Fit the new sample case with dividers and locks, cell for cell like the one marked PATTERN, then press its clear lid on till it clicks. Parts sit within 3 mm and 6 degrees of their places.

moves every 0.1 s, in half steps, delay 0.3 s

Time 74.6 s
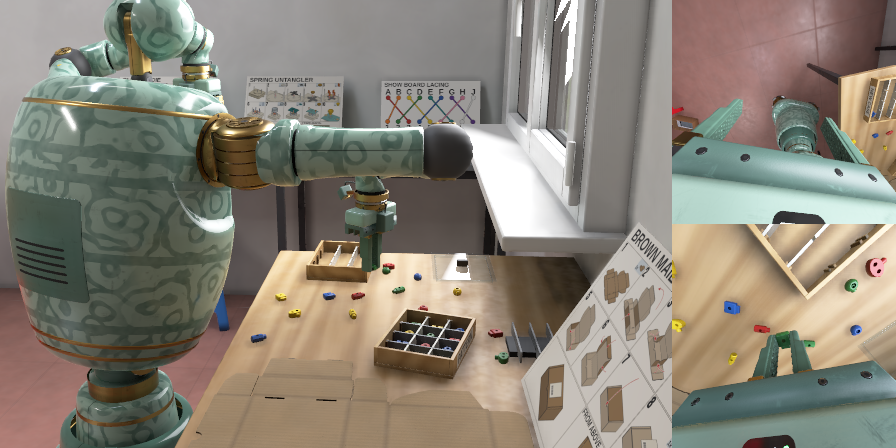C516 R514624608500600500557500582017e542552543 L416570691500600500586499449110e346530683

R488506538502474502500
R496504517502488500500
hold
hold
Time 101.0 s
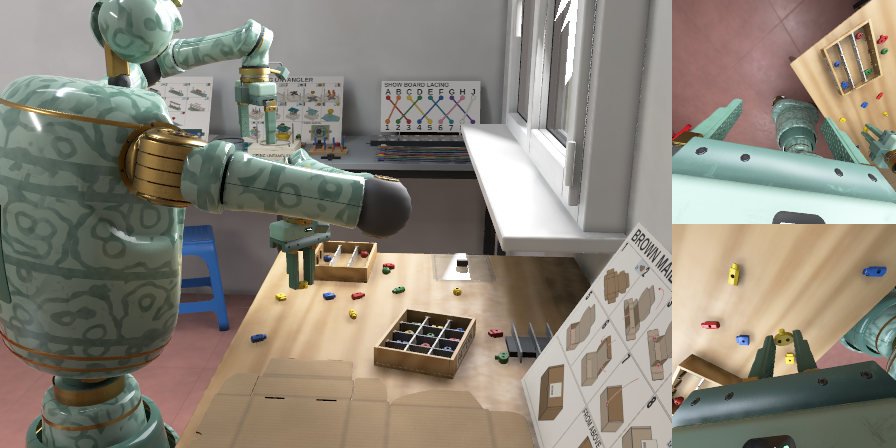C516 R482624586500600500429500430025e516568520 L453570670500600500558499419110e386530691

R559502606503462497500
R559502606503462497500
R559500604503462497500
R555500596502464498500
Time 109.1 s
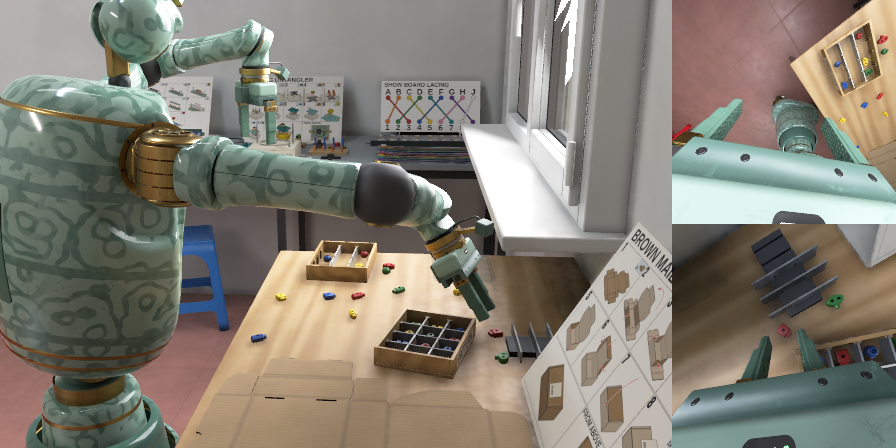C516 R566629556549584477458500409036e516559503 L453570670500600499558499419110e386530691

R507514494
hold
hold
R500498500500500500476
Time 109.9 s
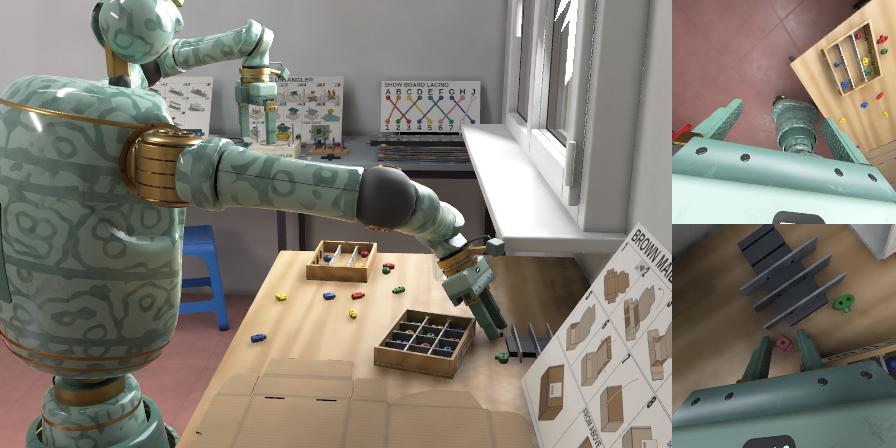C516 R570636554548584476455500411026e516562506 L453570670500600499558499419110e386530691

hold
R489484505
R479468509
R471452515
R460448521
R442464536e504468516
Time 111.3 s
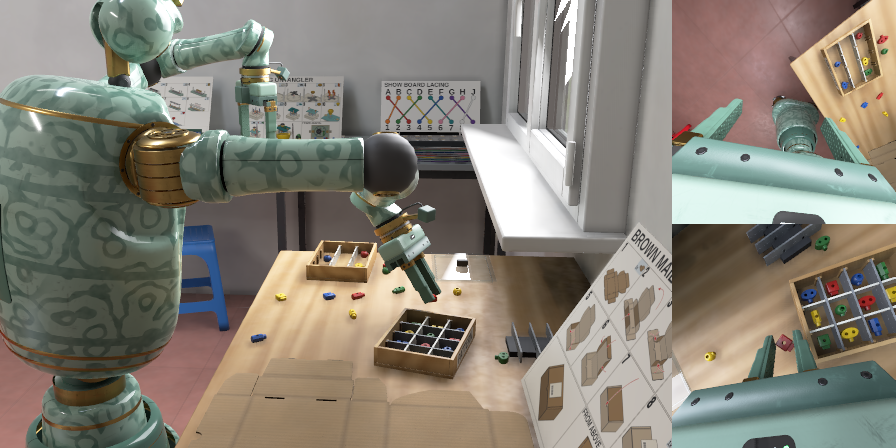C516 R541626572549584476455500411025e517552516 L453570670500600499558499419110e386530691

R514534491
R505516497
hold
hold
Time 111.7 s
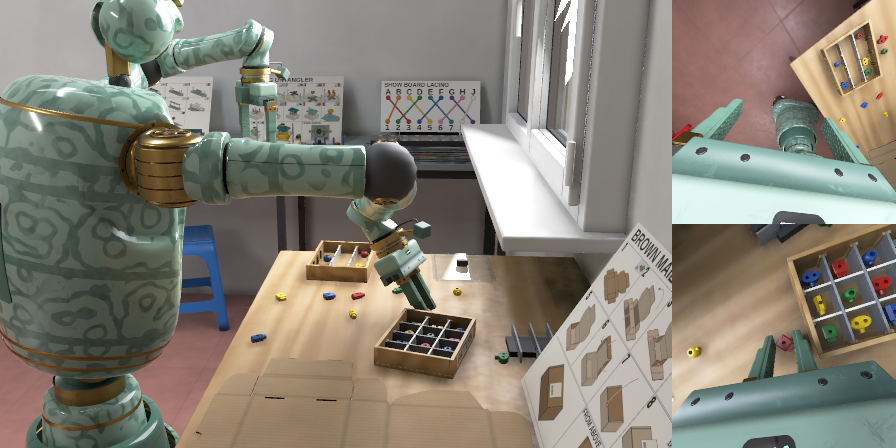C516 R541634572548584475455500411025e517556520 L453570670500600499558499419110e386530691

hold
R498500500
R498500500500500500510
R500500500500500500509
R500500498
hold
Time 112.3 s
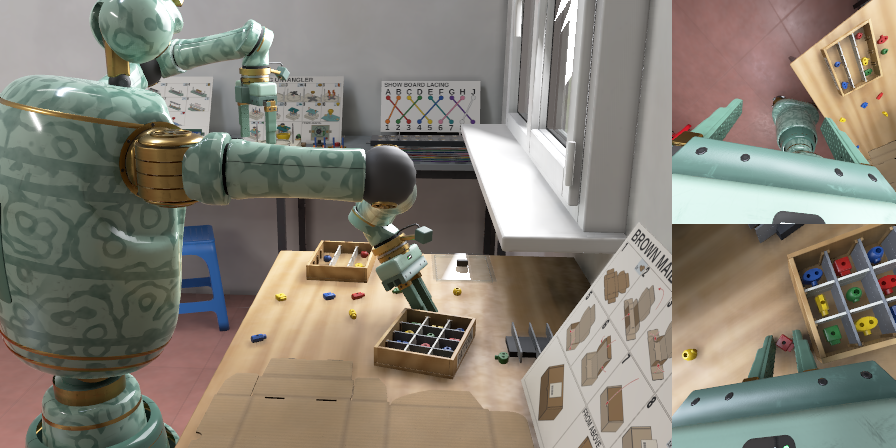C516 R541636572549584476455500411025e517557520 L453570670500600499558499419110e386530691

hold
R500500500
hold
hold
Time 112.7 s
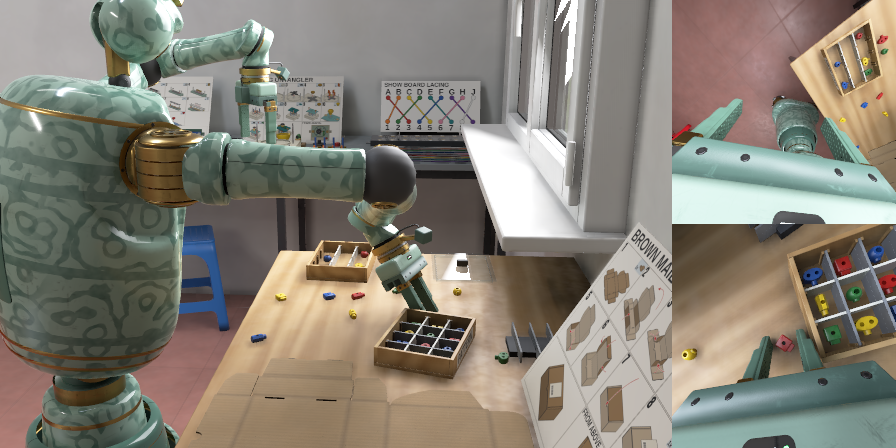C516 R541636572549584475455500411034e517557520 L453570670500600499558499419110e386530691

R493488504
R485474507500498502500
R484468510504486509500
R490470509508472519500
R499478504511458530500
R504486501510448537496
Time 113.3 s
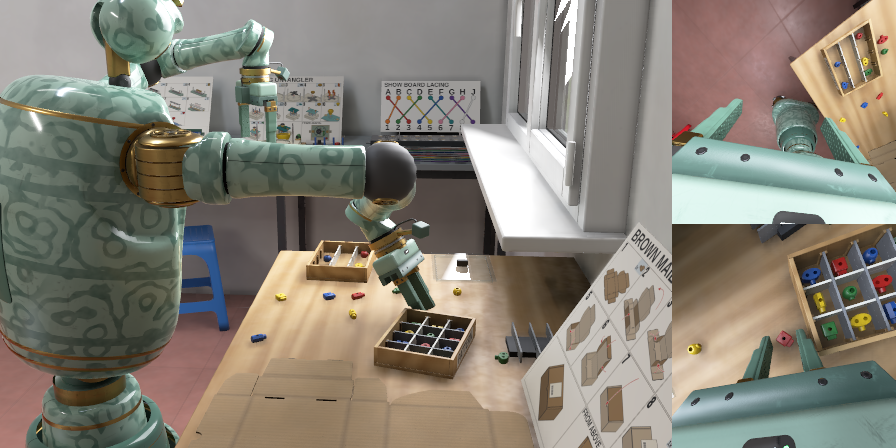C516 R540633573548585477457500410034e517556520 L453570670500600499558499419110e386530691

R506490499507442541500
R505490497503444542500
R505488497501448539500
R505488495499454533500
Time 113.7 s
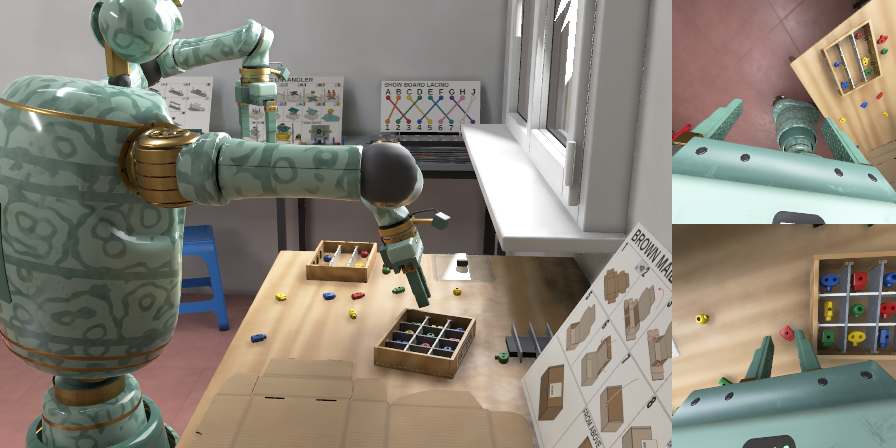C516 R539629574532595495488499401030e517553509 L453570670500600499558499419110e386530691

R503492495498466525500
R501494496495478515500
R500496498497488507500
hold
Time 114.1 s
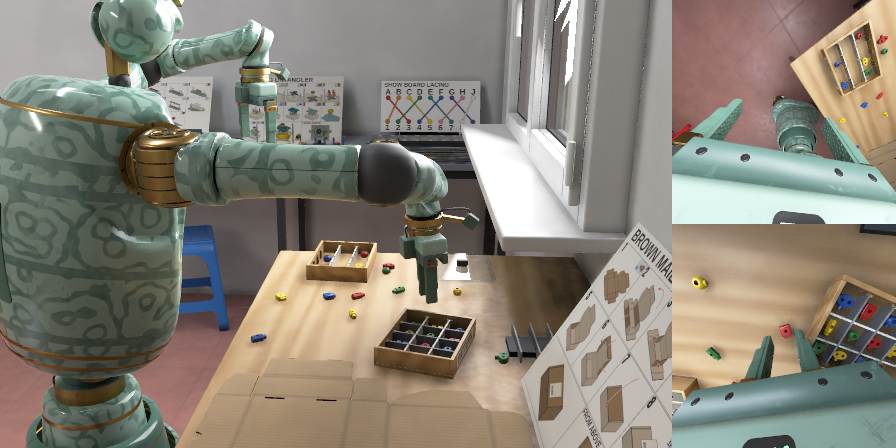C516 R541626573506600502524500403030e516552505 L453570670500600499558499419110e386530691

hold
hold
hold
R498510498
R498522498498502500500
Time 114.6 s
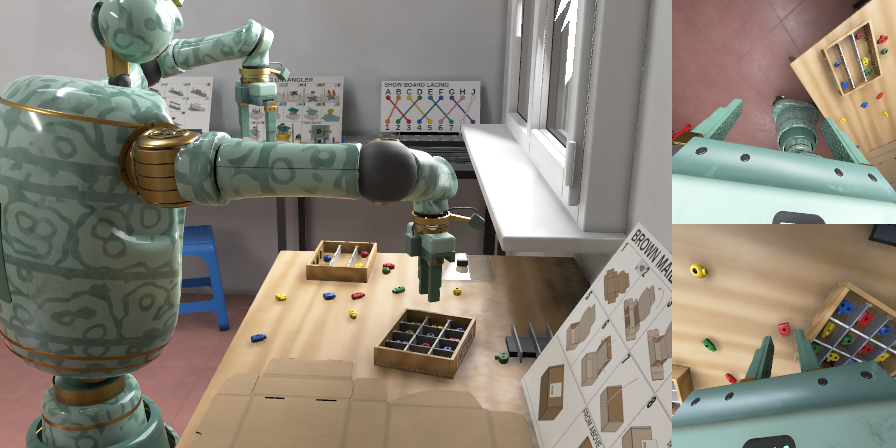C516 R541626573501600500531500405030e516552506 L453570670500600499558499419110e386530691

R498536498498504500500
R496540499
R498536498500502500500
R500526498
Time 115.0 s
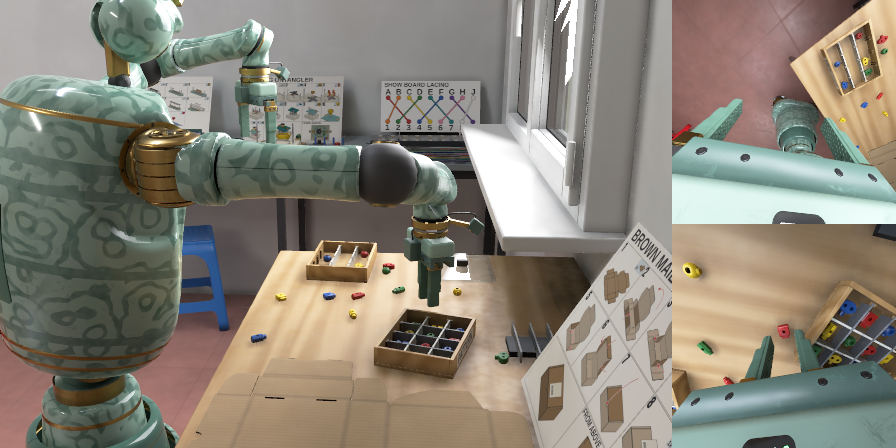C516 R541629573500600500530500405030e517553507 L453570670500600499558499419110e386530691

hold
R498502500
hold
R498500500500500500485
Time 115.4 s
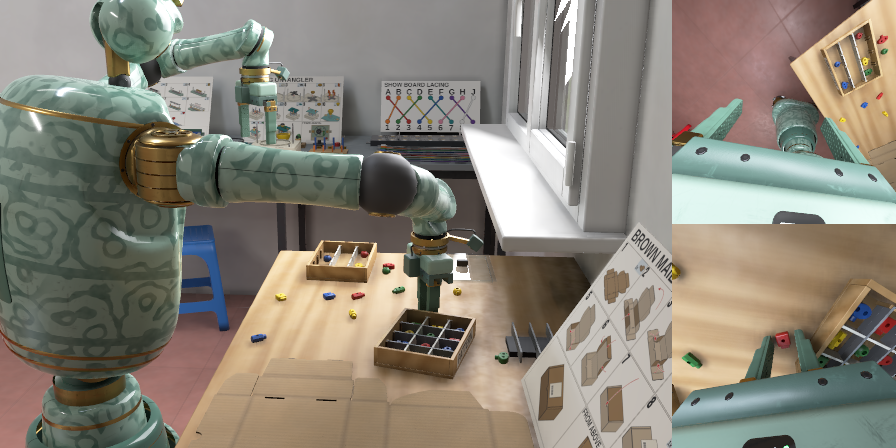C516 R540636572500600499529499404030e517557508 L453570670500600499558499419110e386530691

hold
hold
hold
hold
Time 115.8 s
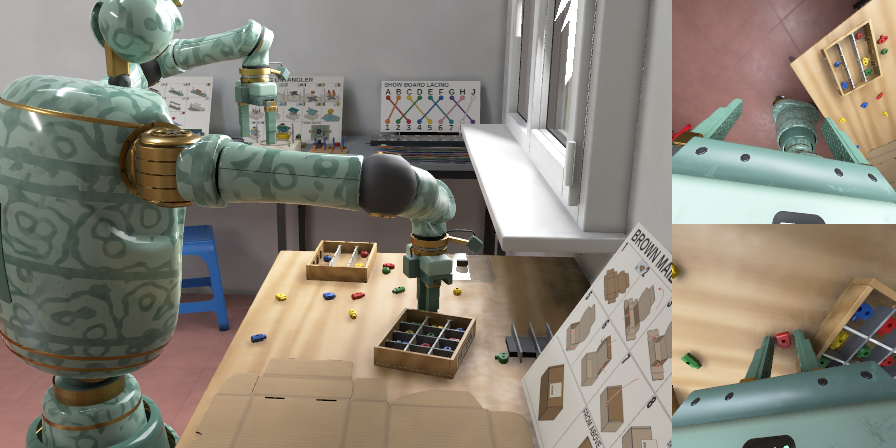C516 R540637573500600499529499404018e517557508 L453570670500600499558499419110e386530691

R500498498502500500497
hold
R500498500500500500500
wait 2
R498482498 L486508503
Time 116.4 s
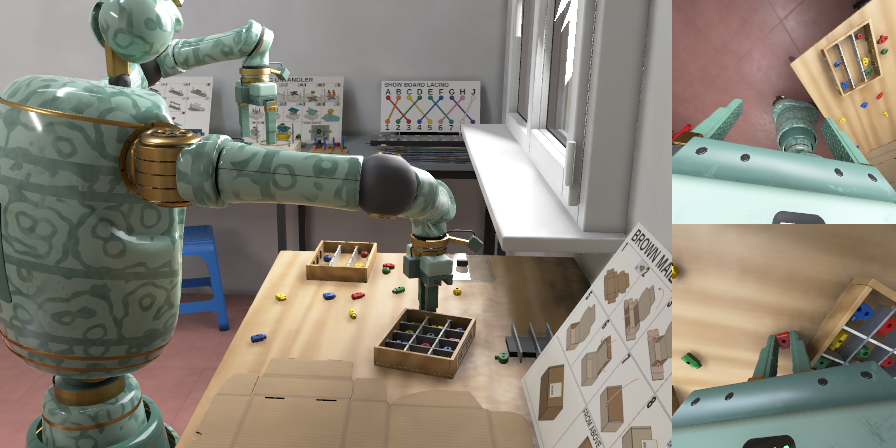C516 R540636572500600500529500404018e517557507 L453570670500600499558499419110e386530691

R498462500500498500500 L469520509
R492442510500488500500 L446534516
R483436522500476500500 L427546523
R467458542500454500500e504470528 L412558528
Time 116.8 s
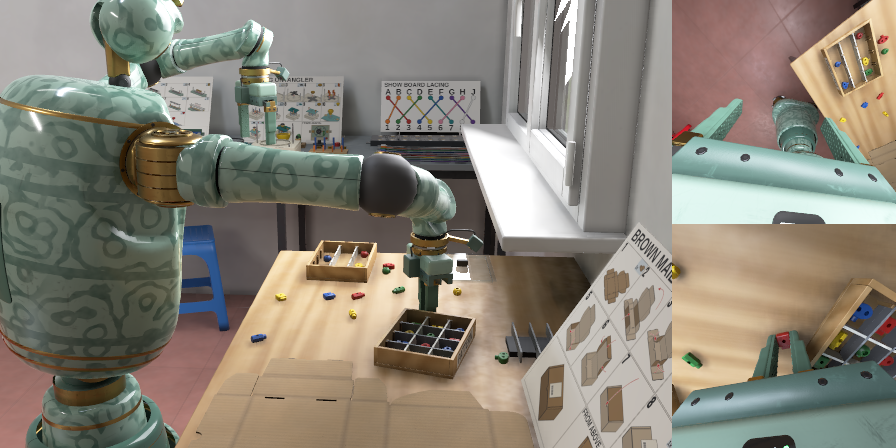C516 R540635572500600500529500404018e517557507 L453571670500600500558499419110e385530692

R456484559500434500500 L402564530
R450498569500424500500 L401566533
R450500569500422500500 L401566533
R450500567500424500500 L400566531
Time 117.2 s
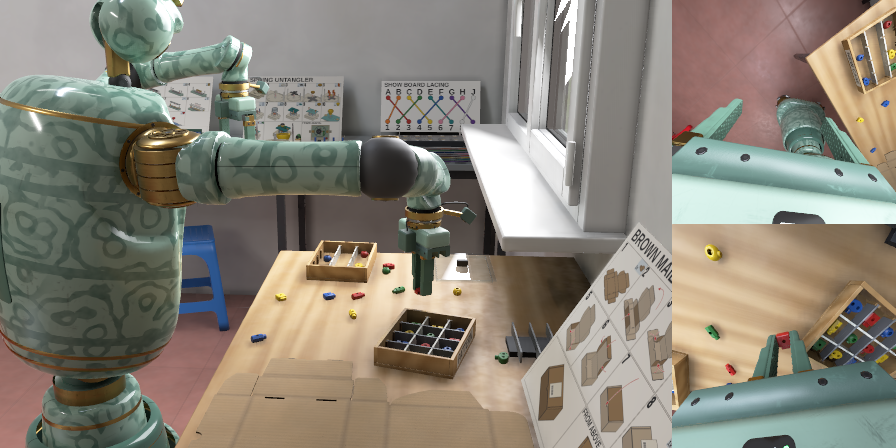C516 R537624577500600500546500411017e517551509 L438581675501600500558499419110e370538695

R450500567500424502500 L402566530
R450500569500424502500 L410560529
R450500569502424500500 L419554525
R448500569502422500500 L440540518
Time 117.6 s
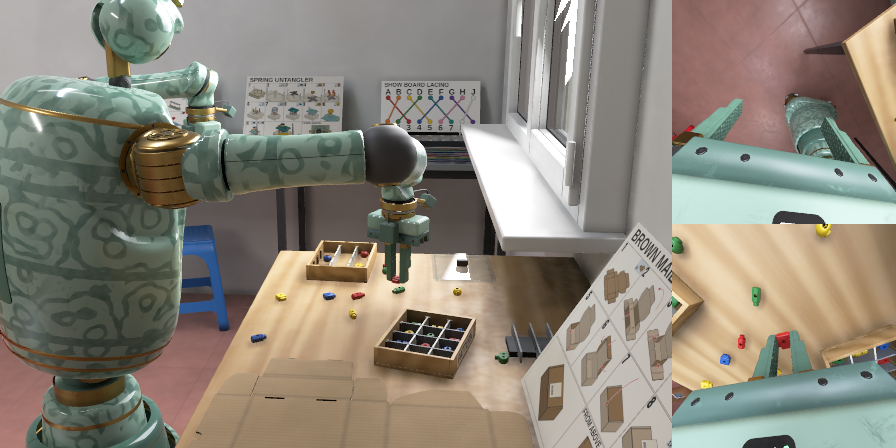C516 R526624591501600500587499450017e517549522 L417595681501600500558499419110e346549693

R450500567500424500500 L461524511
R450500569500424500500 L481512506
R452500568502424500500
R450500569502422502500
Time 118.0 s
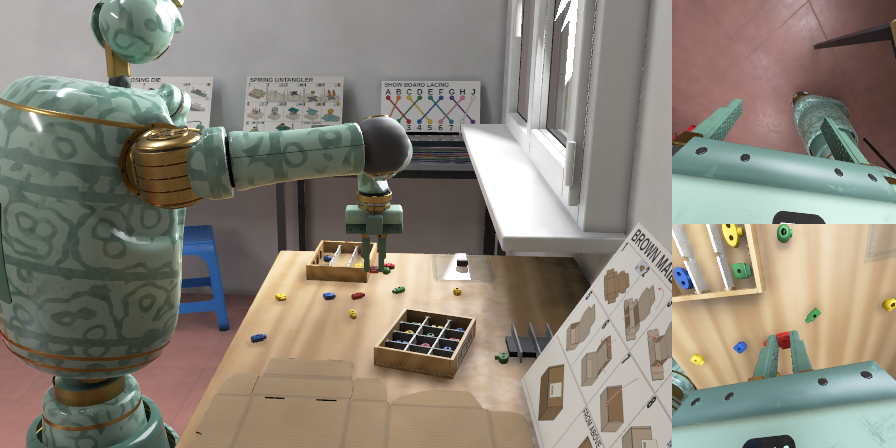C516 R515625606500600500600500505017e516548536 L400607687500600500558499419110e328553685

R450500567500422502500
R450500567500422500500
R450500567502424500500
R453500562502430500500
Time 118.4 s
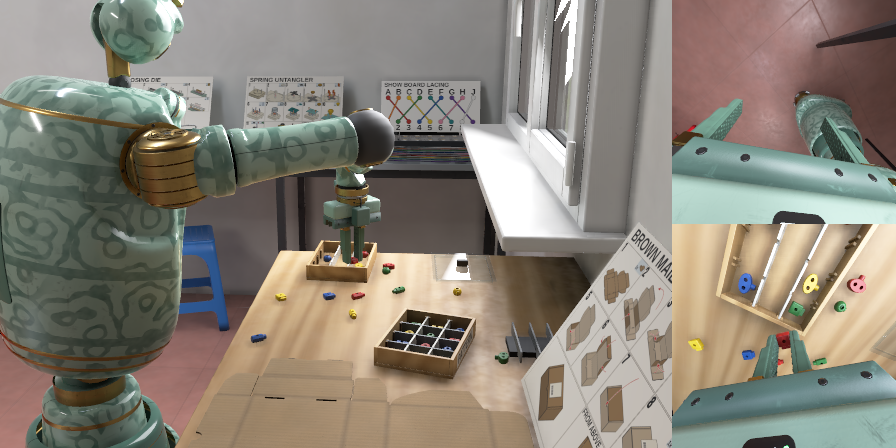C516 R504625620500600500582500557017e511548551 L398608687500600500558500419110e326554683

R459500554502438500500
R472504539500454500500
R481510525500470500500
R491508512502486500500
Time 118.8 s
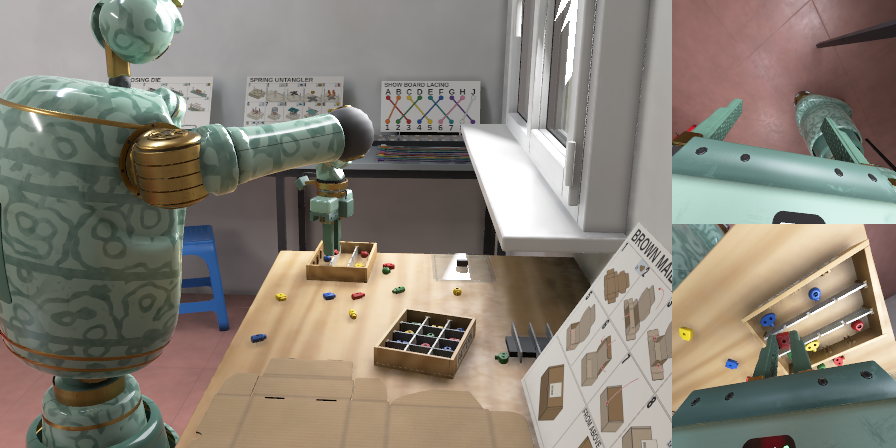C516 R493625634500600500539500592017e503549565 L398608687500600500558500419110e326554683

R498502502502496500500
hold
hold
hold
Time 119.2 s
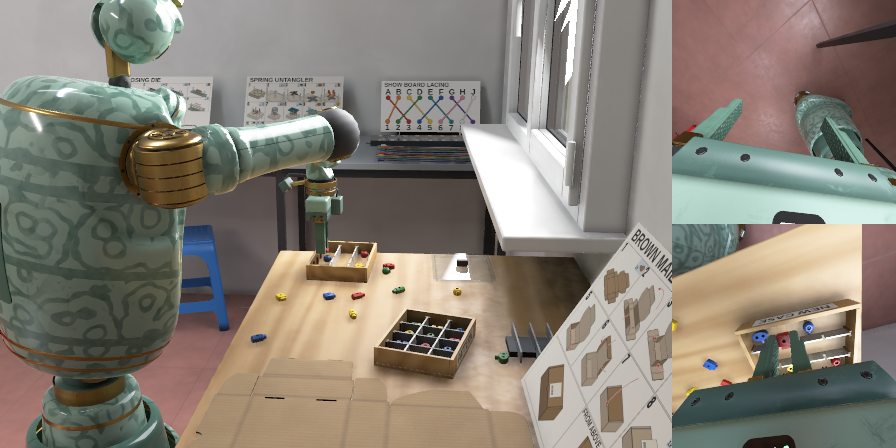C516 R488627640500600500516500599017e498550571 L398608688500600500558500419110e326554683

R502502498
R501506496500498500500
R501514496
R502520498
R500526500
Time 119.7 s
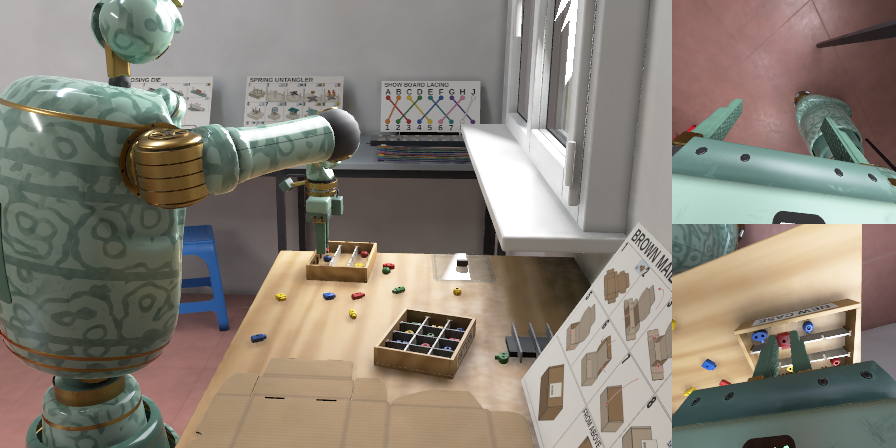C516 R489627640500600500516500599017e498550571 L398608687500600500558500419110e326554683

R500528498
R498524498
R500518500
hold
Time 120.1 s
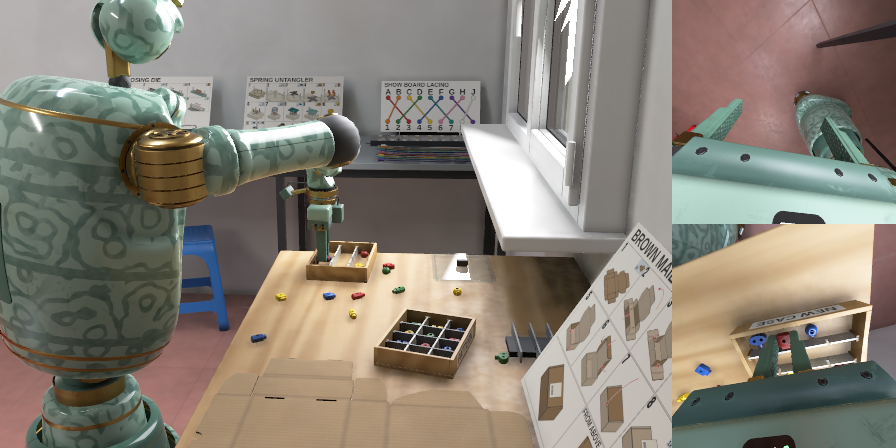C516 R489632640500600500515500599017e498553571 L398608687500600500558500419110e326554683

hold
hold
R500500498
R500500498500500500503
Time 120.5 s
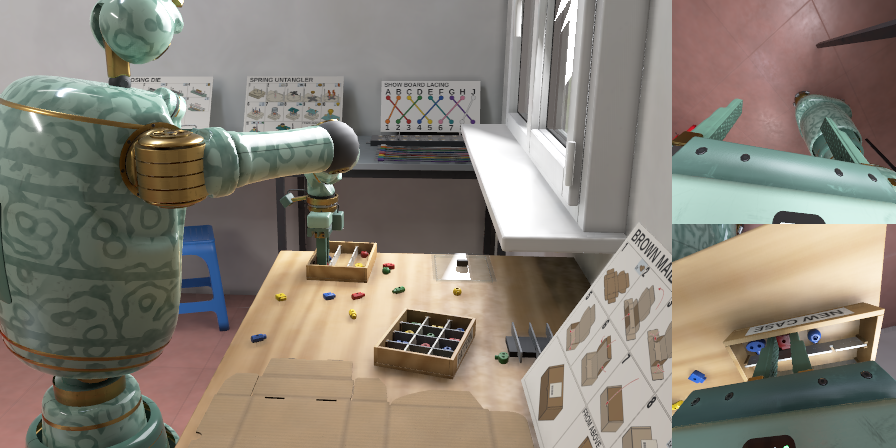C516 R489635640500600500515500599018e498556572 L398608687500600500558500419110e326554683

hold
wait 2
R498482500
R498462498
R495438489500506500500
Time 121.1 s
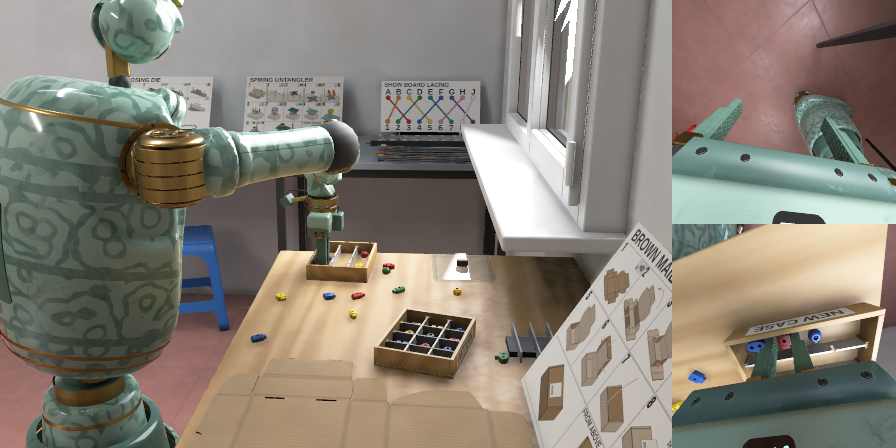C516 R489635640500600500515500599021e498556571 L398608687500600500558500419110e326554683

R488430474500516500500
R471456437500540500500
R453492402500560500510
R445508383498570500500
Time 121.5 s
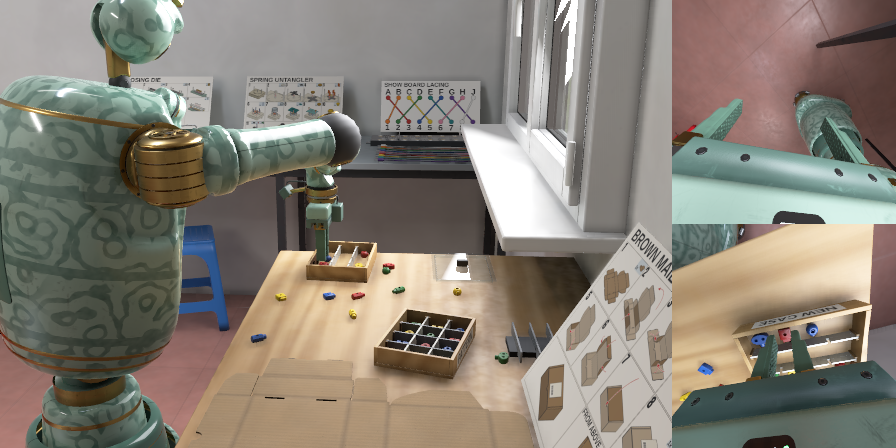C516 R488628639500600500516500599021e499551570 L398608688500600500558500419110e326554683

R444512381498572502500
R448512389498568502500
R453510400498560500500
R462508425498546500500
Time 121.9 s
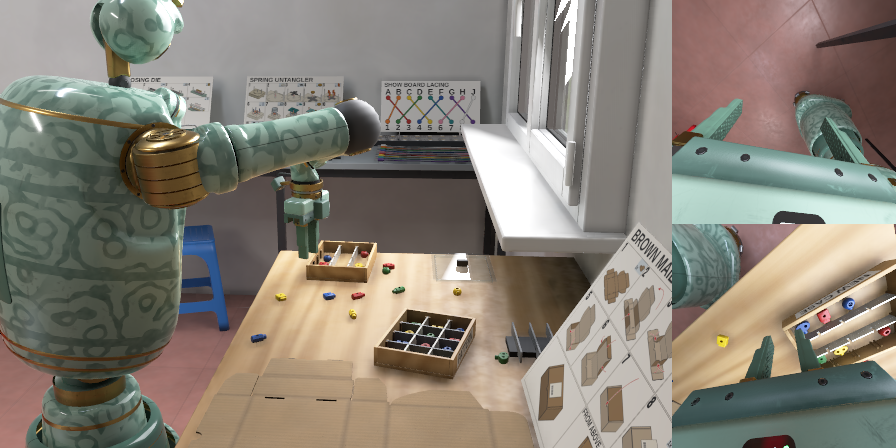C516 R481624621501600501552499586031e507545557 L398608687500600500558500419110e326554683

R474506449498532502500
R488504474498516502500
R496500491
hold
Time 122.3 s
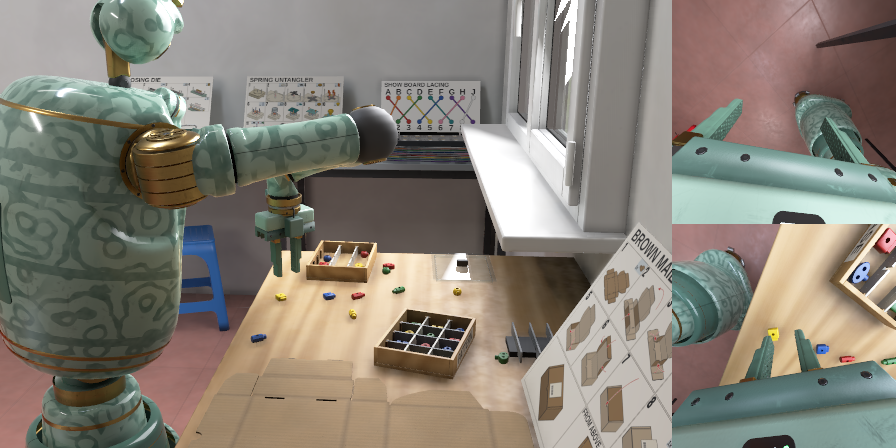C516 R472626601501600501583499556031e513546545 L398608687500600500558500419110e326554683

hold
hold
R498512498
R496524499
R496534499
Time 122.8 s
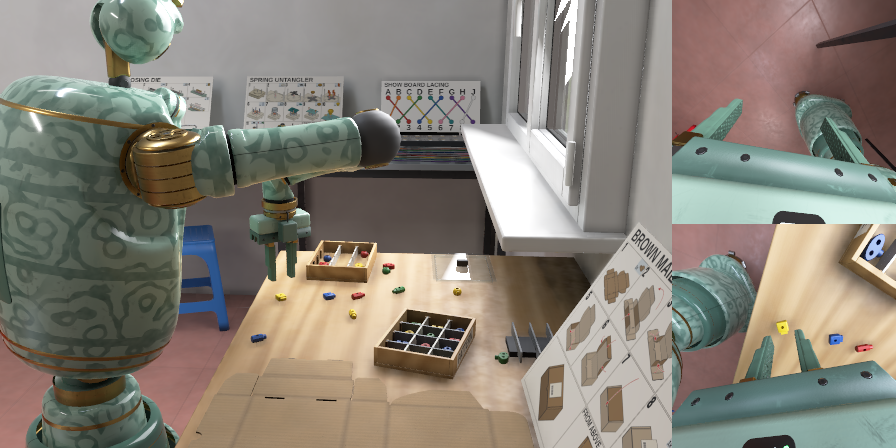C516 R470626597500600500587500550031e514547543 L398608687500600500558500419110e326554683

R496540499500498498500
R495536497
R498528498500500500500
R500514500
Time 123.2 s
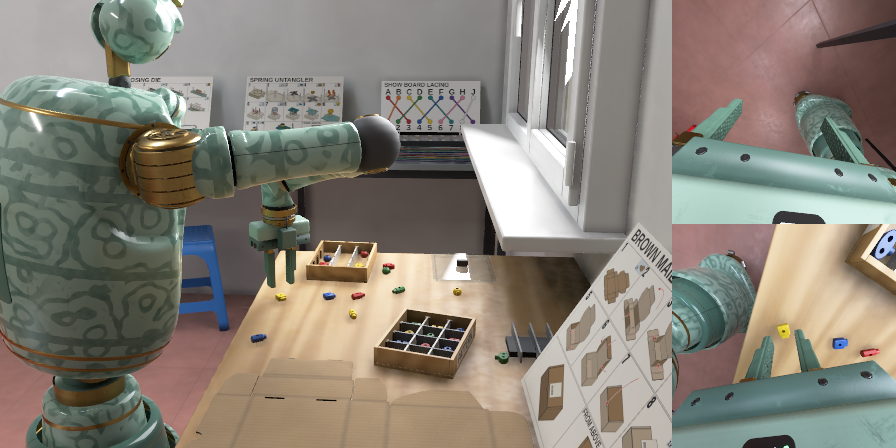C516 R470630597500600500587500550031e513550545 L398608687500600500558500419110e326554683

hold
hold
R500498498500500500485
hold
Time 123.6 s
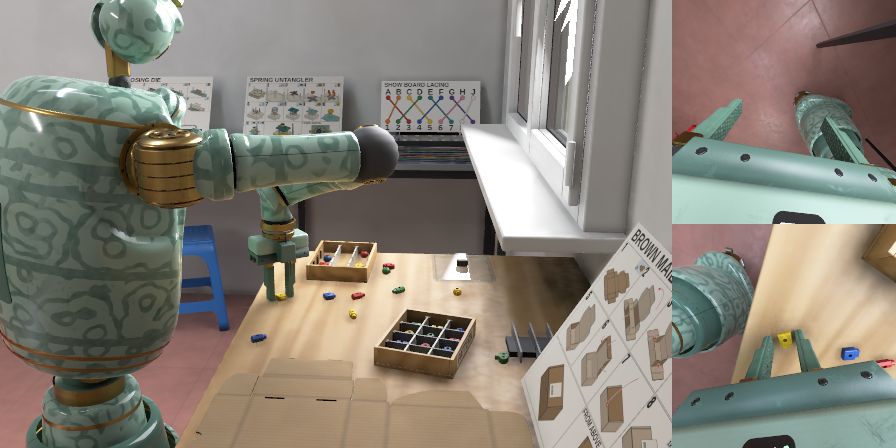C516 R469637597500600500586500550031e513554546 L398608687500600500558500419110e326554683

hold
R500500500500500500497
hold
hold
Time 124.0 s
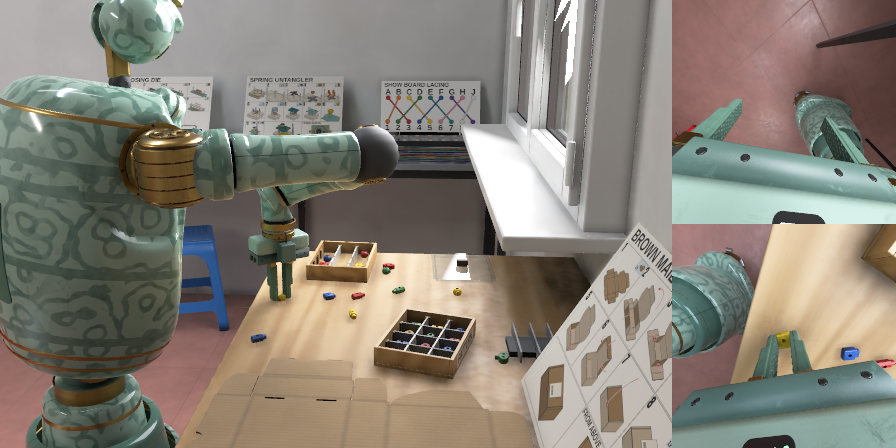C516 R469636597500600500586500550018e513554546 L398608687500600500558500419110e326554683

R500482500
R500464502
R505444513500492500500
R511434532500480500500
R526452568500460500500
R541480599500440500500
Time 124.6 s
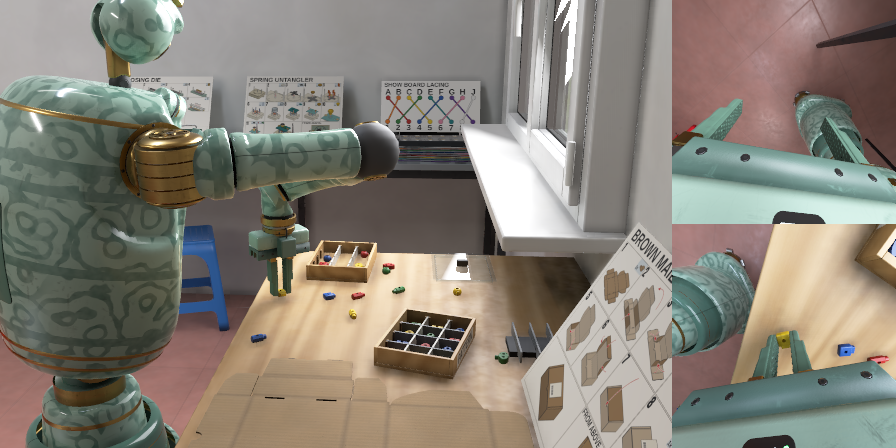C516 R469633597500600500586500551017e513552545 L398608687500600500558500419110e326554683

R549494614500432500500
R547496614502430500500
R542496605502436498500
R540496593502442498500
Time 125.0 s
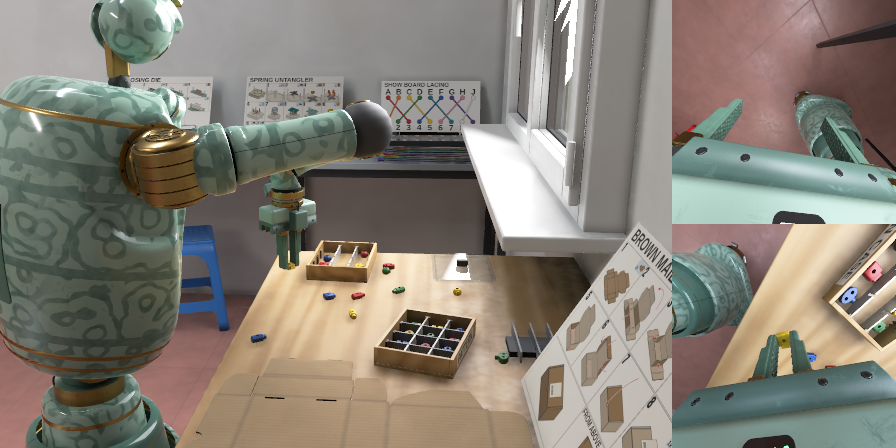C516 R474624610500600499569500572017e510544552 L398608687500600500558500419110e326554683

R531498571502456500500
R521500547502470500500
R511500522
hold
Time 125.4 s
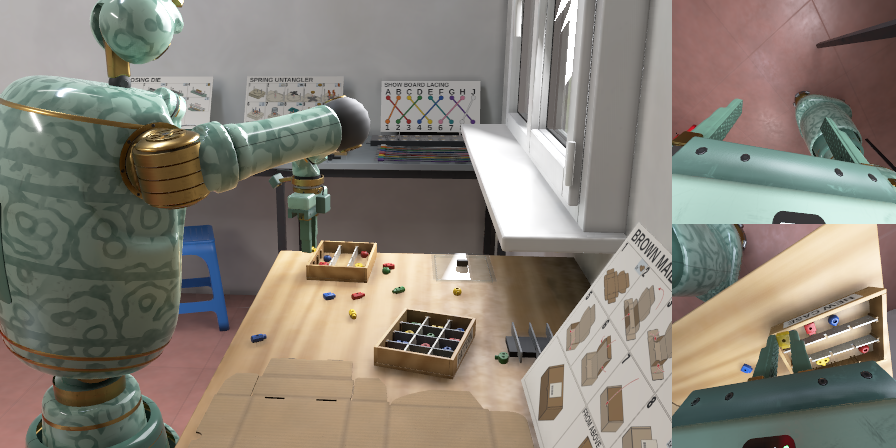C516 R483623633500600499529501596017e501545567 L398608687500600500558500419110e326554683

hold
hold
hold
B503501500
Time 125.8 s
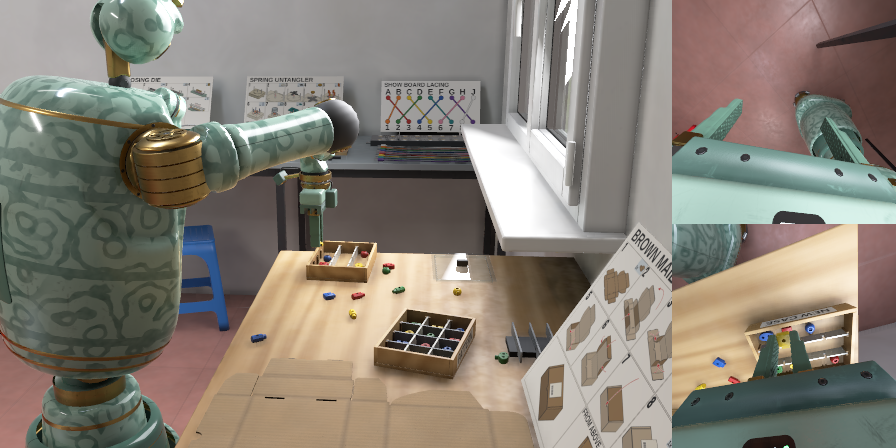C516 R486623639500600499516501599017e498546571 L398608687500600500558500419110e326554683

B507502500
B512503500
R500500502500498500500 B516504500
R500500500 B520505500
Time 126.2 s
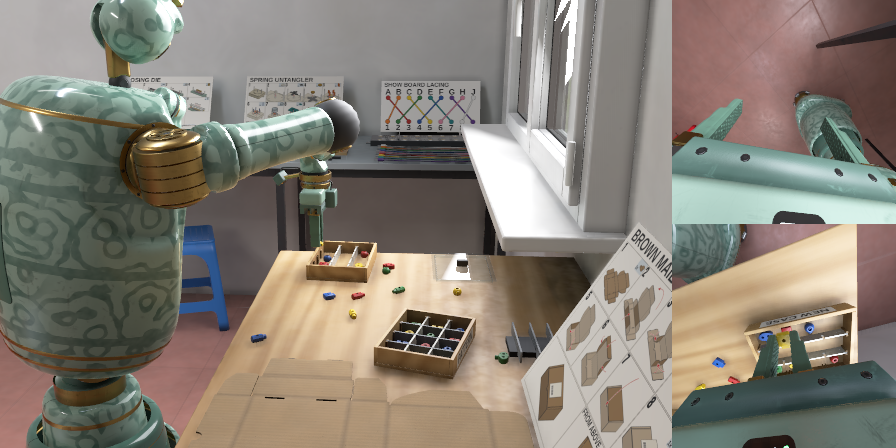C516 R486622640501600500516500599017e498546571 L398608688500600500558500419110e326554683

R500500500500500500500 B523505500
R500500500 B524506500
B524506500
B523506500
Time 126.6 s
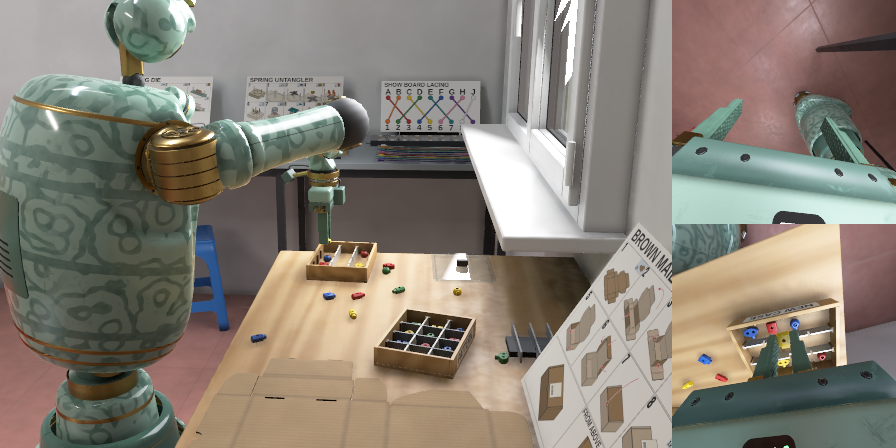C516 R491623646501600500515500599017e502546576 L403608694500600500558500419110e331554688

B520505500
B517504500
B513503500
B508502500
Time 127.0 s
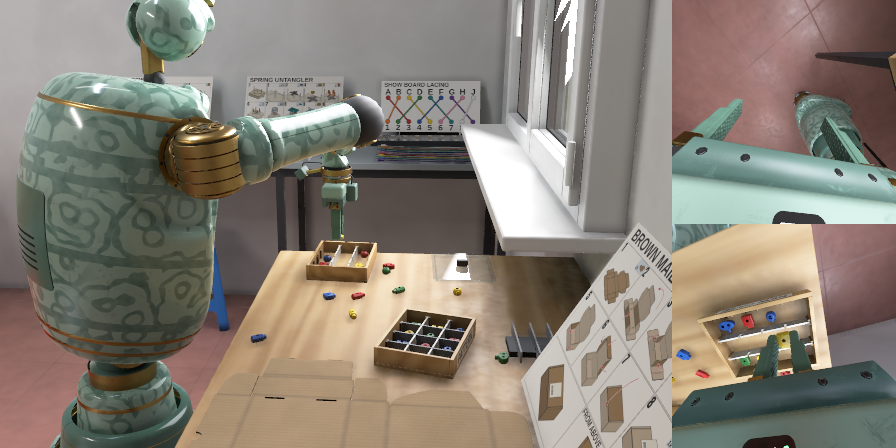C516 R498623654501600500516500599017e509546584 L410608702500600500558500419110e337554696

hold
hold
hold
hold
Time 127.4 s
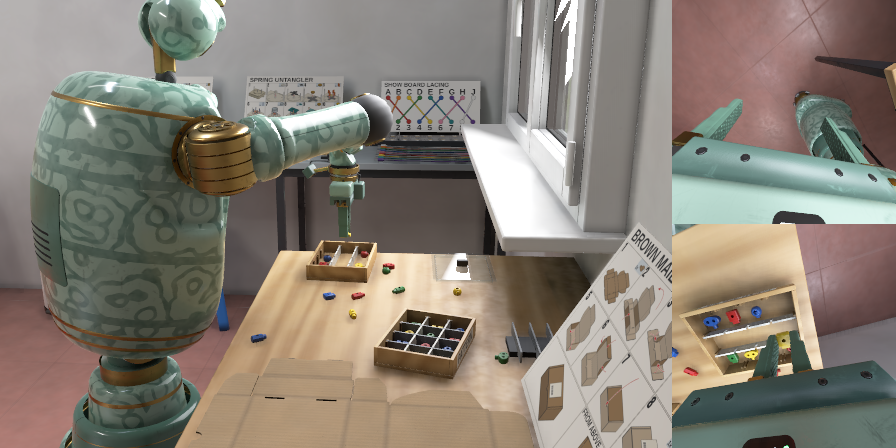C516 R501623657500600500516500599017e513546589 L414608705500600500558500419110e341554701

hold
R502506500
R504514501
R504520501
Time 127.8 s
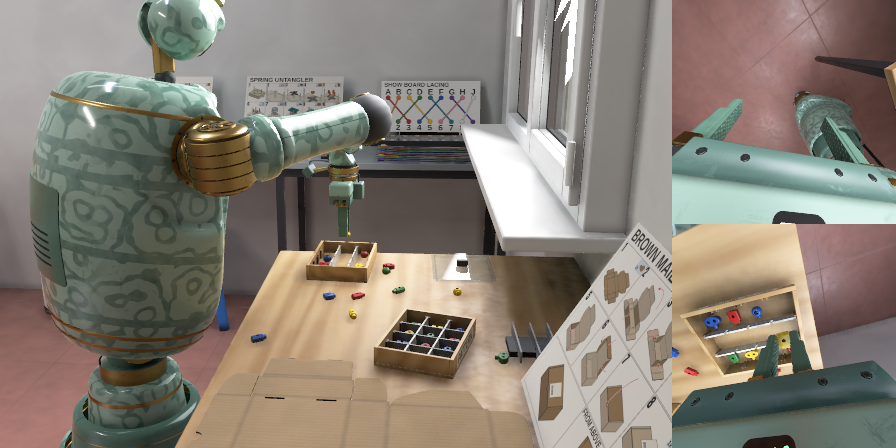C516 R501623657501600500516500599017e513546589 L413608705500600500558500419110e341554701

R504520501
hold
R500502500
hold
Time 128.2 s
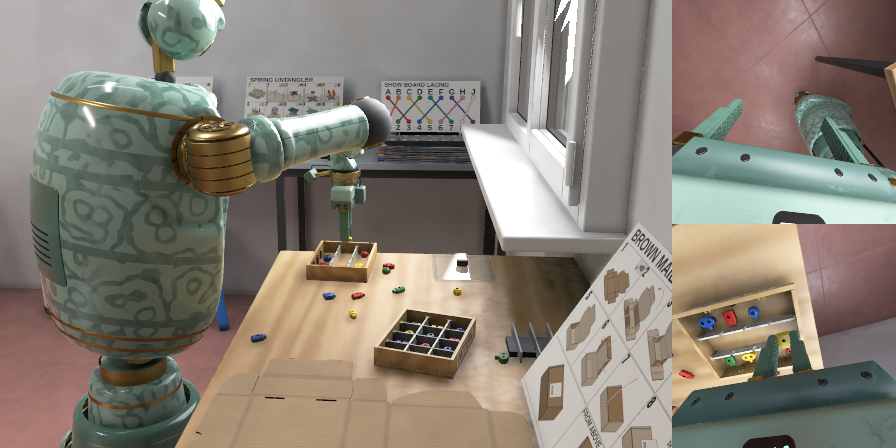C516 R502626657500600500516500599017e513548589 L413608705500600500558500419110e341554701

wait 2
R500506500
R500514500
R500526500
R500532498
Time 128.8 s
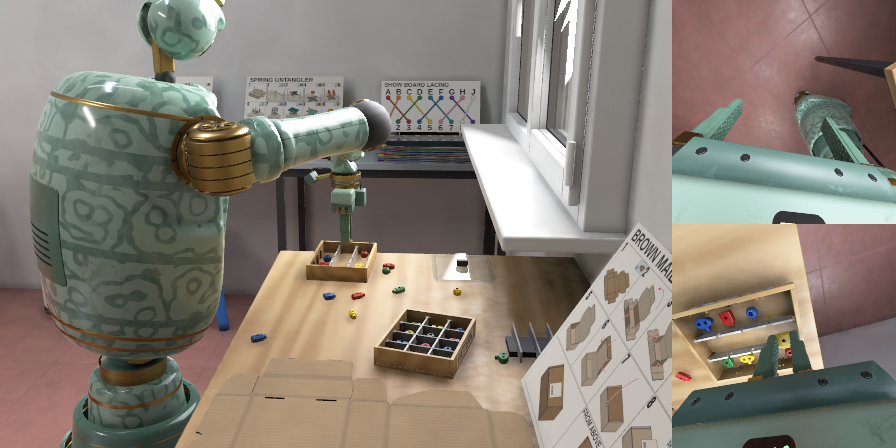C516 R502627658501600500516500599017e513549589 L413608705500600500558500419110e341554701

R500530498
R500522498
R500512498
hold
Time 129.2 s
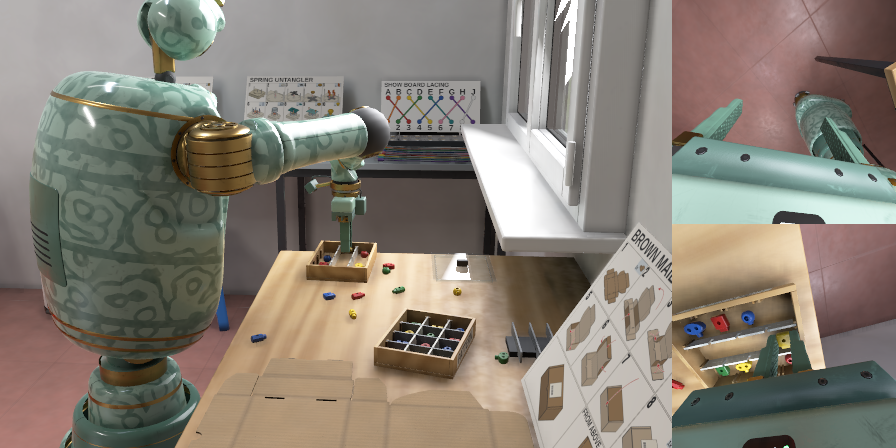C516 R502633658500600500516500599017e512553590 L413608705500600500558500419110e341554701

R500500500
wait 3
R500498500500500500503
hold
hold
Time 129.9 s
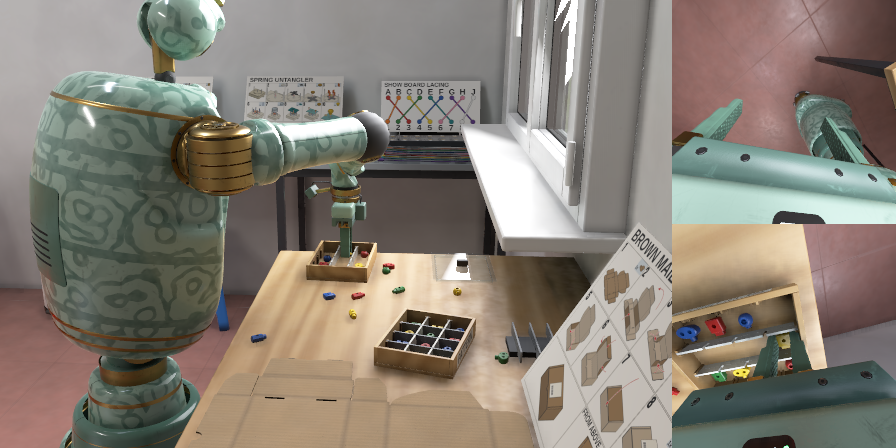C516 R502635658500600500516500599017e512555590 L413608705500600500558500419110e341554701

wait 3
R500482500
R500462498
R505440495500508500500
R510432491500522500500
